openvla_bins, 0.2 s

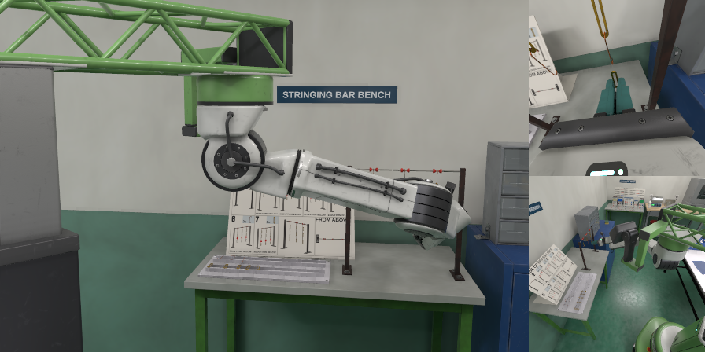R 496 133 1544, 14 13 98, 99 2 -15, 7. Base. Camera 1337, 0 -99 -14

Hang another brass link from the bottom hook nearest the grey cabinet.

131 123 136 128 128 130 1 128 128 128
